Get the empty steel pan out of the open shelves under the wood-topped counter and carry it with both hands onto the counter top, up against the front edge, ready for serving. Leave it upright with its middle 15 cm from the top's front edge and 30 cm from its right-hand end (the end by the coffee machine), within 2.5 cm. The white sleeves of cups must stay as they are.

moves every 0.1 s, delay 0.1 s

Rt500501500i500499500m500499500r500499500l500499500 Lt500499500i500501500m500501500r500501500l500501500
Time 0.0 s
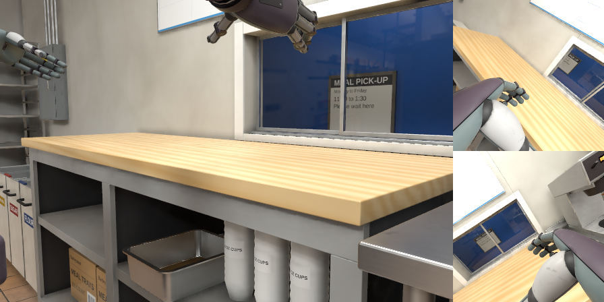C506 R514472410489532594598489515114t515476637i521609641m504609641r487610636l472611618e414422354 L391470503590543503509490401114t515524637i521391641m504391641r487390636l472389618e256455454

R500499500499499498500t500511502i500488500m500488500r500488500l501490503 L505501501502501502500t500489502i500512500m500512500r500512500l501510503
R500499500498496496500 L514502503506501504500
R500499500496493492500t500517502i500489500m500488500r500488500l500485501 L525505506511502508500t500483502i500512500m500512500r500512500l500515501
R501499501495491489500t500514500i500488500m500488500r500488500l500488500 L535507508515503510500t500486500i500512500m500512500r500512500l500512500
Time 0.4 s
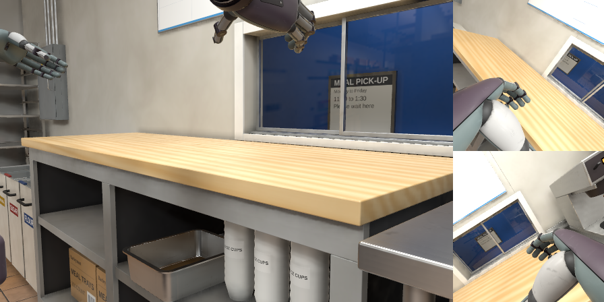C506 R514472410488534593597486518094t515488640i521597641m504597641r487598636l473599621e415422353 L394471504589546505508495400094t515512640i521403641m504403640r487402636l473401621e259450455

R501498501494489487500t500512500i500488500m500488500r500488500l500490499 L541510509517504512500t500488500i500512500m500512500r500512500l500510499
R500498502494488485500t500510500i500488500m500488500r500488500l500489500 L544512509519505513500t500490500i500512500m500512500r500512500l500511500
R500498502493488485500t500511500i500488500m500488500r500488500l500488500 L543515508519505514500t500489500i500512500m500512500r500512500l500512500
R499498502493488485500t500511500i500488500m500488500r500488500l500489500 L540519507519505513500t500489500i500512500m500512500r500512500l500511500
